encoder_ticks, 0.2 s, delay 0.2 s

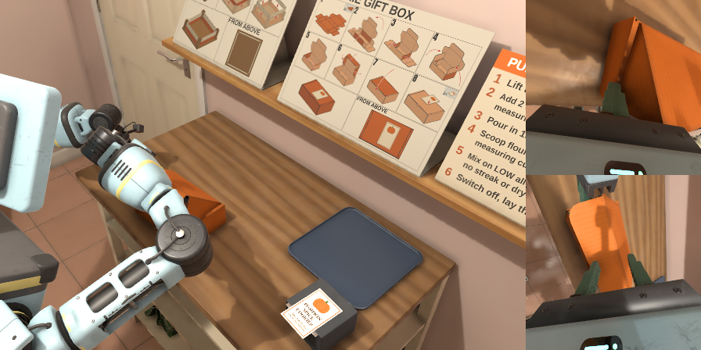R joints 134 18 -79 103 71 -92 -3, 547 -5 1054, 58 10 -81, 82 -9 57, 50. L joints 117 35 -74 88 95 -82 53, 589 123 941, 9 -39 -92, -1 -92 39, 0. Torso joints 345. Base. Camera 31 -830 1815, 59 51 -63, 65 -76 0
3572,2249,1149,3223,2850,997,2017,50,3376,2448,1209,3050,3133,1114,2650,0,345,0,0,2048

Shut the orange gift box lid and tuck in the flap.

3533,2245,1123,3214,2807,1027,2017,50,3370,2445,1201,3049,3125,1117,2651,0,345,0,0,2048
